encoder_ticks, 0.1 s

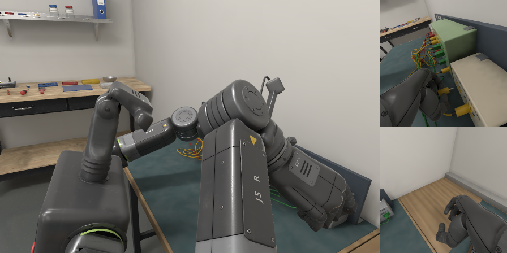R joints 163 63 -90 114 90 -111 107, 441 -314 271, 39 27 -88, 57 -82 0, 13, tips 17 27 106, 18 67 108, 6 44 75, -10 40 67, -21 39 60. L joints 128 0 -113 61 87 -108 158, 654 91 32, 36 7 -93, 18 -98 0, 2, tips 18 -35 105, 18 -58 108, 6 -45 63, -10 -43 56, -22 -41 51. Torso joints 117. Base. Camera 140 -557 531, 31 88 -35, 94 -33 2
3899,2767,1023,3341,3071,783,3270,13,17,27,106,18,67,108,6,44,75,-10,40,67,-21,39,60,3499,2052,764,2737,3033,816,3847,2,18,-35,105,18,-58,108,6,-45,63,-10,-43,56,-22,-41,51,117,0,0,2048

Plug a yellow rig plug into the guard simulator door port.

3900,2767,1023,3341,3071,783,3270,14,17,27,106,17,67,108,6,44,74,-10,40,66,-21,39,60,3486,2050,759,2719,3024,827,3839,0,20,-52,96,22,-40,96,6,-45,63,-10,-44,56,-21,-41,51,117,0,0,2048
